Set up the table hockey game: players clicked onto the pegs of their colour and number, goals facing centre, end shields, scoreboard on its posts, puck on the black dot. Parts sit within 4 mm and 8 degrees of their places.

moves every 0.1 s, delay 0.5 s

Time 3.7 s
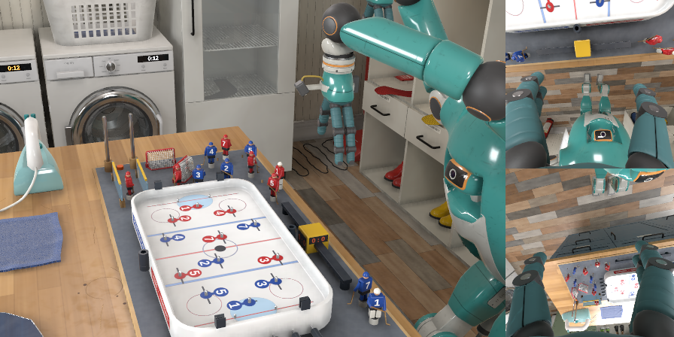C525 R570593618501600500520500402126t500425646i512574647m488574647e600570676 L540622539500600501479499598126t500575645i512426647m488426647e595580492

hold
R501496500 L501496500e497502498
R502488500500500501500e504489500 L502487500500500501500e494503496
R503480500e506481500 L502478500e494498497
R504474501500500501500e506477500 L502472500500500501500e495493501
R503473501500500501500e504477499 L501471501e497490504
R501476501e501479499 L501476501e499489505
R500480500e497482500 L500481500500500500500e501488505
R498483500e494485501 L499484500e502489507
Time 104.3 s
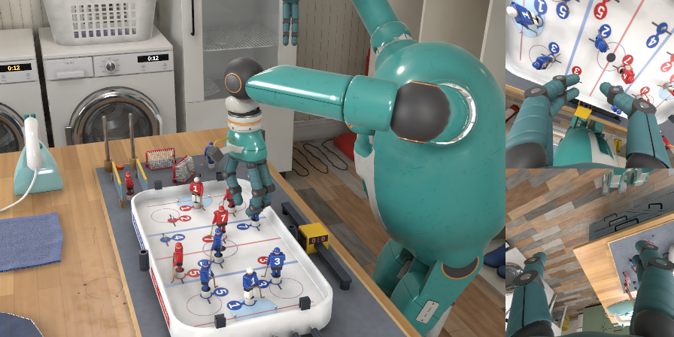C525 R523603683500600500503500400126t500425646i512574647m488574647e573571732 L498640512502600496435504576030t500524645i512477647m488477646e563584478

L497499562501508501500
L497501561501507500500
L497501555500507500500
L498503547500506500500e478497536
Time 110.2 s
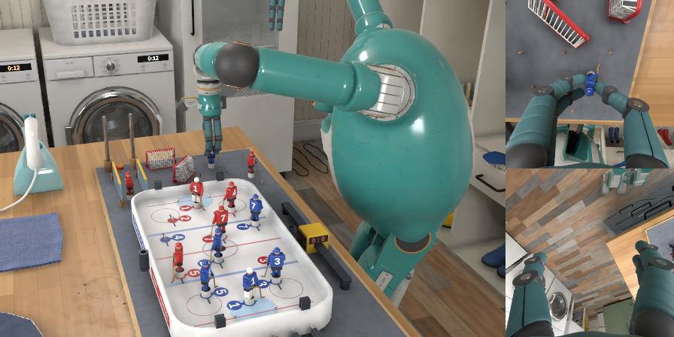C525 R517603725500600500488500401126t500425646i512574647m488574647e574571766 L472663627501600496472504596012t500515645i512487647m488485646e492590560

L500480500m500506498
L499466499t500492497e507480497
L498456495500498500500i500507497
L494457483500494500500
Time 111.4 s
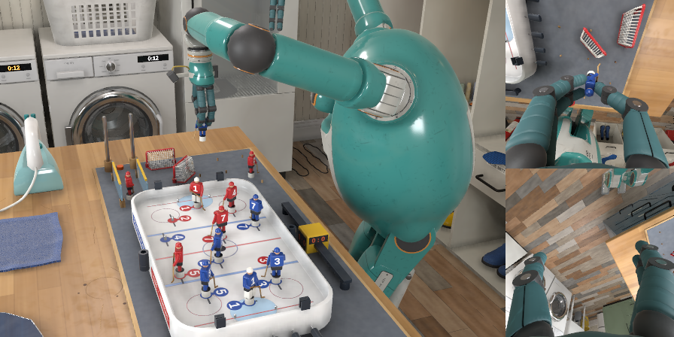C525 R517603724500600500488500401126t500425646i512574647m488574647e574571766 L468640614501600497459503591010t500514645i512488646m488486646e499579551

L485500443500482500500e520503472
L487501442500482500500e520504474
L489499442499482501500e520503477
L492500440499481500500e520505478
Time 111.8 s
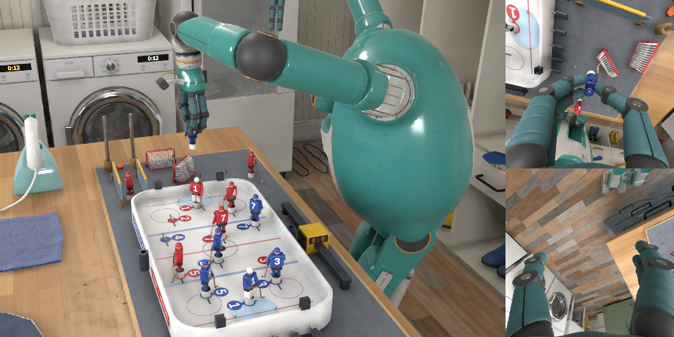C525 R517603725500600500488500401126t500425646i512574647m488574647e574571766 L463639600502600498444503583010t500514645i512488646m488486646e503580542

L495501440500481500500e520504480
L498501440500481500500
L501499441499482500500
L503502440499482499500
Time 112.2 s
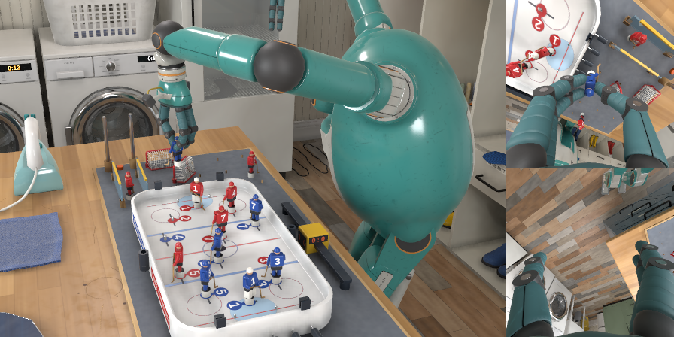C525 R517603725500600500488500401126t500425646i512574647m488574647e574571766 L457639574503600498424503565010t500514645i512488646m488486646e512582530

L503503442499483500500
L503509450499485500500
L502515461499488500500
L501517476500492500500
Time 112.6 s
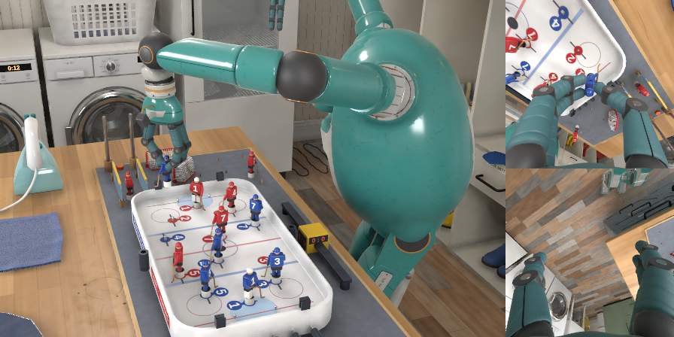C525 R517603725500600500488500401126t500425646i512574647m488574647e574571766 L455639548503600499409503540010t500514645i512488646m488486646e521583521

L500516489
L500512497
L500507500
L500503501
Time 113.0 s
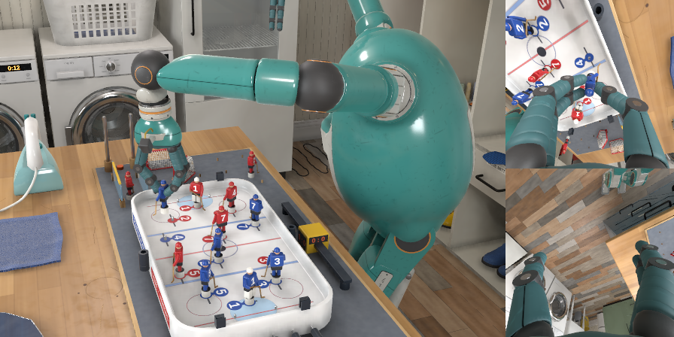C525 R517603724500600500488500401126t500425646i512574647m488574647e574571766 L457642525504600499402504517010t500514645i512488646m488486646e528586515

hold
hold
hold
hold
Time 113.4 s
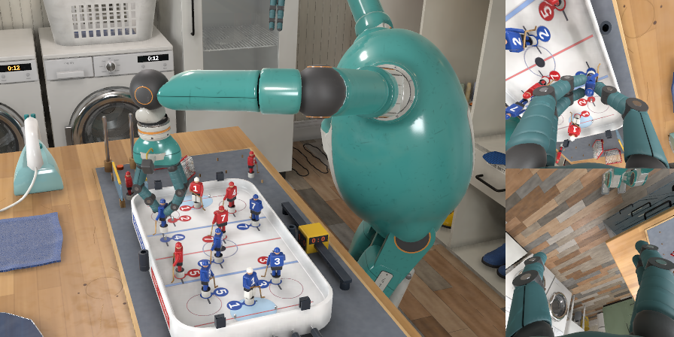C525 R517603725500600500488500401126t500425646i512574647m488574647e574571766 L457648520504600500401504512010t500514645i512488646m488486646e529588514

L500501500t500491497i500507498m500508497
L500503501501499500500
L500505501502499499500
L500506500
L500506500
L500505500
L500505501
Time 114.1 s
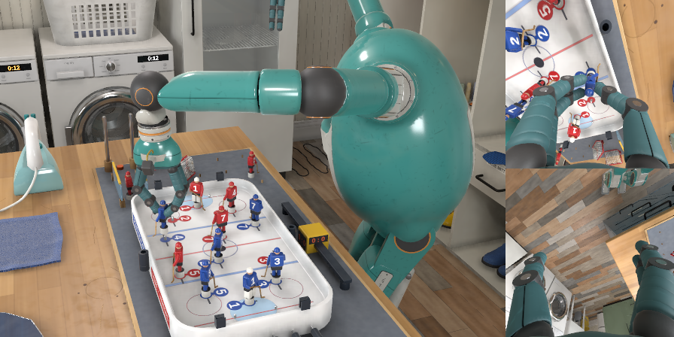C525 R517603725500600500488500401126t500425646i512574647m488574647e574571766 L457649520504600500401504513010t500514645i512488646m488486646e529588514

L500506500
L500506500
L500506500
L500507500
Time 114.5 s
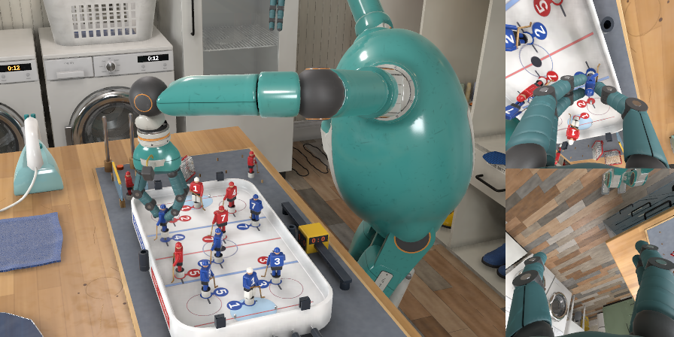C525 R517603725500600500488500401126t500425646i512574647m488574647e574571766 L457651520505600502401505512010t500514645i512488647m488487646e528589514

L500509500
L500511500
L499500500
hold
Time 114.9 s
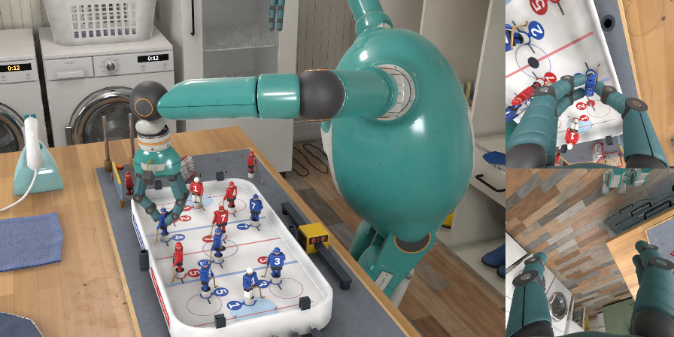C525 R517603725500600500488500401126t500425646i512574647m488574647e574571766 L457653520505600502401504512009t500514645i512488647m488487646e528589514

L500498500
hold
hold
hold
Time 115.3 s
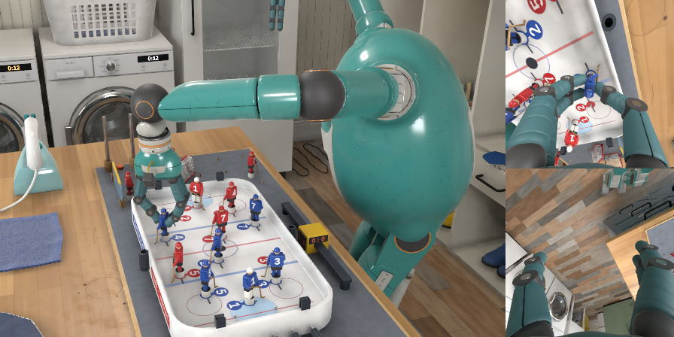C525 R517603725500600500488500401126t500425646i512574647m488574647e574571766 L457655520504600501401504512009t500513645i512488647m488487646e528590514

L500496500
L500495500
L500495500
hold
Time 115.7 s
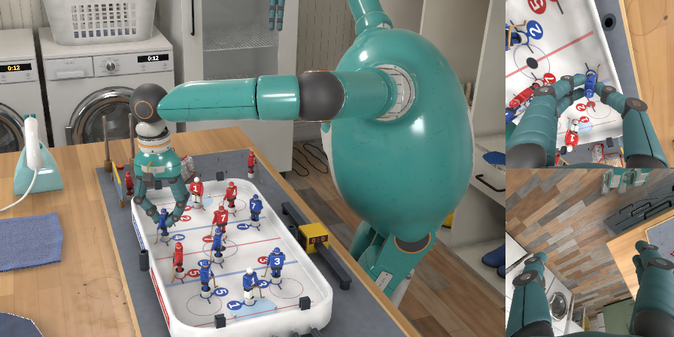C525 R517603724500600500488500401126t500425646i512574647m488574647e574571766 L457654520505600501401505512010t500513645i512487647m488486646e528590514

hold
hold
Lt500493497i500506498m500506498
L500499500t500498499i500502499m500502499
Lt500501500i500499500m500499500
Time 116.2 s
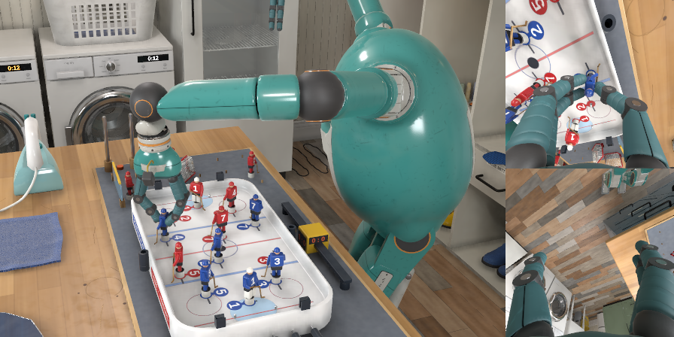C525 R517603724500600500488500401126t500425646i512574647m488574647e574571766 L457654520505600502401505512010t500514645i512488647m488486646e528590514

L500497500t500502500i500498500m500498500
L500490500t500503500i500497500m500497500
L500483501t500500499i500500499m500500499
L502479504t500504500i500495500m500496500
L505480510500501500500t500507500i500492500m500494500
L512486524500502500500i500492500
L518492538500502500500t500505500
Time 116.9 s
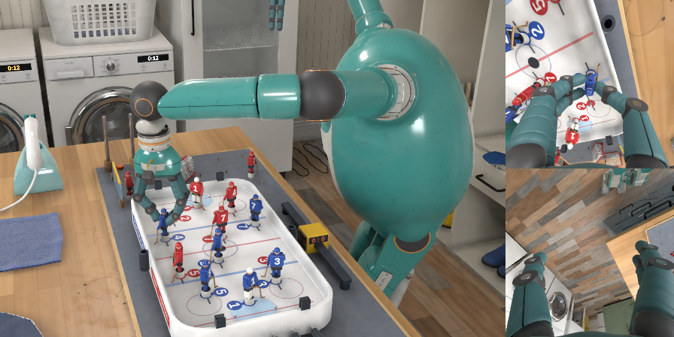C525 R517603725500600500488500401126t500425646i512574647m488574647e574571766 L457653520505600502401504512013t500515646i512486647m488485647e528589514

L522497548500502500500m500498500
L524498554500503500500
L525499554500503500500m500499500
L525500555500503499500e496494505
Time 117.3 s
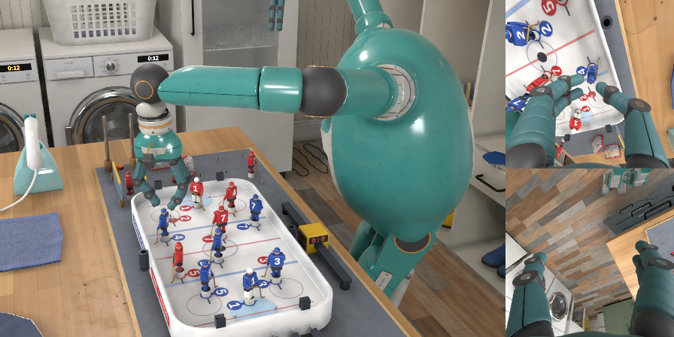C525 R517603725500600500488500401126t500425646i512574647m488574647e574571766 L458645522505600502401504512020t500519645i512482647m488482646e529588514

L525500555500503499500e491492508
L525499555501503500500
L525500555501503500500
L525500555
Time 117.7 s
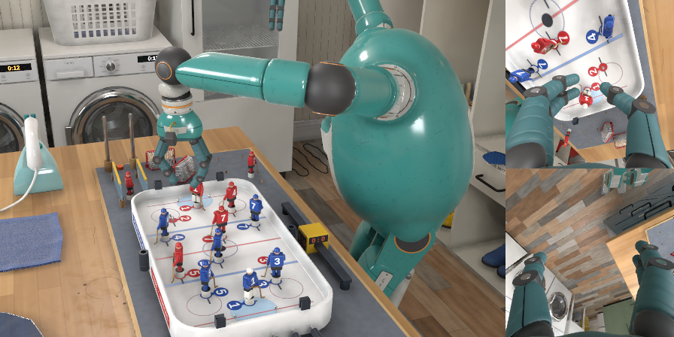C525 R517603725500600500488500401126t500425646i512574647m488574647e574571766 L467643542504600501401504516029t500524645i512477647m488478647e533586513

L525500556500502500500
L525499556500503500500e472491526
L525501555500503499500e471489531
L525503553500503499500e471489535
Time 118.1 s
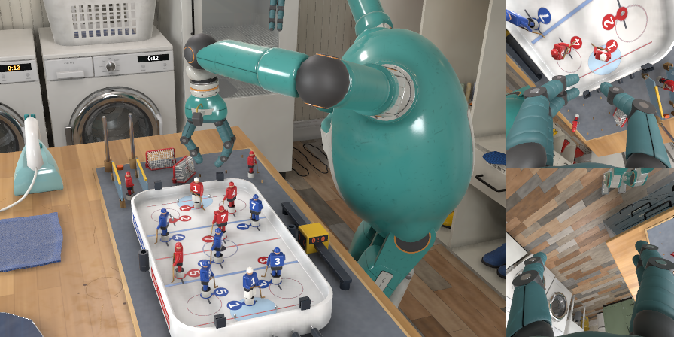C525 R517603725500600500488500401126t500425646i512574647m488574647e574571766 L478642566504600500402504521030t500524645i512477647m488477647e529583515

L521511546501502500500
L516518536501502500500
L510519522
L505517509
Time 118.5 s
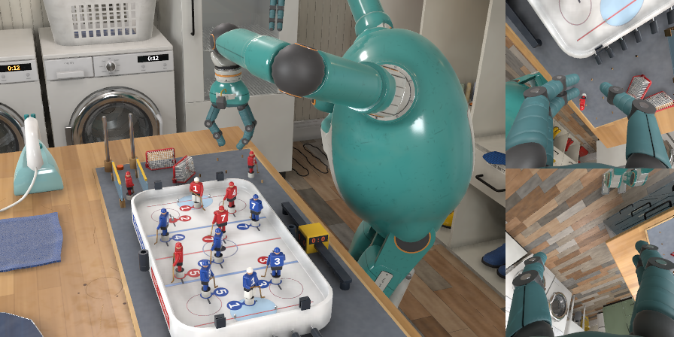C525 R517603725500600500488500401126t500425646i512574647m488574647e574571766 L489642591504600499403504524030t500524645i512477647m488477647e518580524

L502512502
L500507500
L500504500
hold
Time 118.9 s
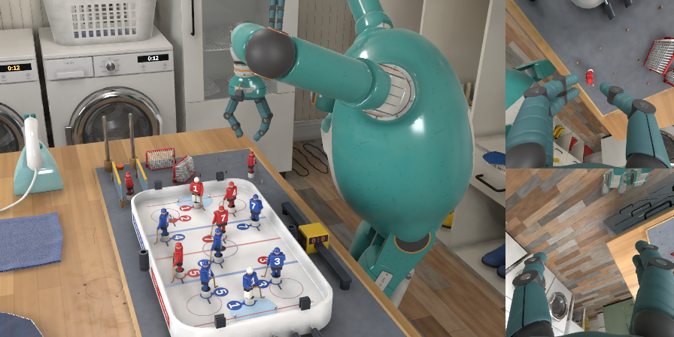C525 R517603725500600500488500401126t500425646i512574647m488574647e574571766 L498647611504600499404504528030t500524645i512477647m488477647e506578539

hold
hold
hold
L499509500t500499500i500501500m500501500
